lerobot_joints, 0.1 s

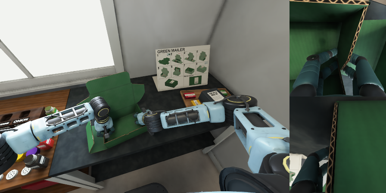R joints 63 42 -99 115 14 -67 -6, 498 -99 42, 68 9 -73, -16 99 -4, 18, tips 19 -9 131, 19 25 131, -19 19 132, -19 -10 132. L joints 68 29 -91 92 68 -86 -14, 451 115 20, -1 13 -99, -17 98 13, 0, tips 17 6 130, 19 -6 129, -19 -4 129, -19 8 130. Torso joints 712. Base. Head -15 47. Camera 129 -21 612, 66 -18 -73, -26 -97 0
{"right_j1.pos": 62.5, "right_j2.pos": 41.8, "right_j3.pos": -98.6, "right_j4.pos": 114.8, "right_j5.pos": 14.3, "right_j6.pos": -66.9, "right_j7.pos": -6.4, "right_grip.pos": 16, "right_thumb_x.pos": 18.6, "right_thumb_y.pos": -9.0, "right_thumb_z.pos": 130.9, "right_index_x.pos": 18.6, "right_index_y.pos": 24.8, "right_index_z.pos": 131.1, "right_middle_x.pos": -18.6, "right_middle_y.pos": 19.2, "right_middle_z.pos": 131.8, "right_ring_x.pos": -18.6, "right_ring_y.pos": -9.7, "right_ring_z.pos": 131.6, "left_j1.pos": 68.3, "left_j2.pos": 29.2, "left_j3.pos": -91.5, "left_j4.pos": 92.4, "left_j5.pos": 67.8, "left_j6.pos": -86.3, "left_j7.pos": -14.4, "left_grip.pos": 0, "left_thumb_x.pos": 16.6, "left_thumb_y.pos": 5.8, "left_thumb_z.pos": 129.5, "left_index_x.pos": 18.6, "left_index_y.pos": -6.2, "left_index_z.pos": 129.1, "left_middle_x.pos": -18.6, "left_middle_y.pos": -4.1, "left_middle_z.pos": 128.6, "left_ring_x.pos": -18.6, "left_ring_y.pos": 8.2, "left_ring_z.pos": 130.5, "t1.pos": 712.2, "forward.pos": 0.0, "left.pos": 0.0, "turn_left.pos": 0.0, "pan.pos": -14.9, "tilt.pos": 47.0}

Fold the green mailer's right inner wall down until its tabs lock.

{"right_j1.pos": 62.5, "right_j2.pos": 41.8, "right_j3.pos": -98.6, "right_j4.pos": 114.7, "right_j5.pos": 14.1, "right_j6.pos": -66.6, "right_j7.pos": -6.4, "right_grip.pos": 9, "right_thumb_x.pos": 18.5, "right_thumb_y.pos": -4.1, "right_thumb_z.pos": 128.9, "right_index_x.pos": 18.6, "right_index_y.pos": 16.0, "right_index_z.pos": 128.6, "right_middle_x.pos": -18.6, "right_middle_y.pos": 8.7, "right_middle_z.pos": 127.8, "right_ring_x.pos": -18.6, "right_ring_y.pos": -0.2, "right_ring_z.pos": 127.1, "left_j1.pos": 68.0, "left_j2.pos": 29.1, "left_j3.pos": -91.7, "left_j4.pos": 91.8, "left_j5.pos": 67.6, "left_j6.pos": -85.9, "left_j7.pos": -14.9, "left_grip.pos": 0, "left_thumb_x.pos": 18.3, "left_thumb_y.pos": -17.2, "left_thumb_z.pos": 115.0, "left_index_x.pos": 18.6, "left_index_y.pos": 26.5, "left_index_z.pos": 105.0, "left_middle_x.pos": -18.6, "left_middle_y.pos": 27.0, "left_middle_z.pos": 105.1, "left_ring_x.pos": -18.6, "left_ring_y.pos": -26.9, "left_ring_z.pos": 104.9, "t1.pos": 711.8, "forward.pos": 0.0, "left.pos": 0.0, "turn_left.pos": 0.0, "pan.pos": -14.9, "tilt.pos": 47.0}
